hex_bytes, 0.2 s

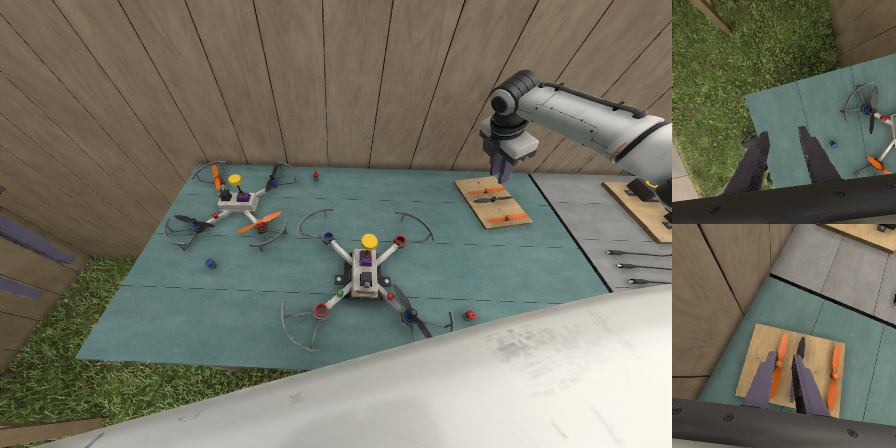R 465 429 492, 45 89 10, 23 0 -97, 25. L -441 316 141, 0 100 0, 16 0 99, 45. Base. Camera 515, 0 80 60, 100 0 0

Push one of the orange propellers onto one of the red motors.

7F07D78AA7A78008C1CEF800800800800800800A6D800800800
